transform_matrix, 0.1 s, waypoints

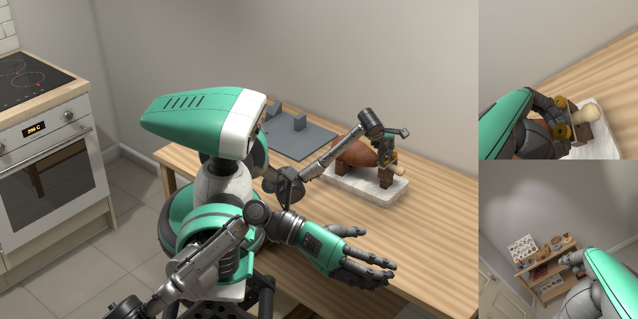R 347 -399 534, 88 28 -38, 34 -94 8, 96, tips 15 -12 123, 21 106 124, 4 106 125, -13 107 122, -28 104 102. L 485 444 158, 0 0 -100, -47 -88 0, 19, tips 15 -29 124, 24 -64 126, 6 -63 125, -10 -43 56, -22 -42 51. Base. Camera 213 -1267 1325, -10 82 -56, 100 7 -6
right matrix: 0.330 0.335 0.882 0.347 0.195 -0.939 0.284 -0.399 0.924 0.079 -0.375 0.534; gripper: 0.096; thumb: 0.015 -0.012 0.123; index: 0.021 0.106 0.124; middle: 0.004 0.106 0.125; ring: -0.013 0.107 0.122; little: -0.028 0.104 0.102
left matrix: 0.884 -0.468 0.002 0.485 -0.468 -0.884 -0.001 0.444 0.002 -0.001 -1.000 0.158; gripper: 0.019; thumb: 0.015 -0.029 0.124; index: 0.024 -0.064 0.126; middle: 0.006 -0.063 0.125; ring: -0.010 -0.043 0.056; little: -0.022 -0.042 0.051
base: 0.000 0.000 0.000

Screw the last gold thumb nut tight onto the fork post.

right matrix: 0.329 0.335 0.883 0.347 0.195 -0.939 0.283 -0.399 0.924 0.079 -0.375 0.534
left matrix: 0.884 -0.467 0.003 0.485 -0.467 -0.884 -0.001 0.444 0.003 -0.001 -1.000 0.155; gripper: 0.003; thumb: 0.016 -0.039 0.121; index: 0.023 -0.058 0.124; middle: 0.006 -0.058 0.123; little: -0.021 -0.041 0.051
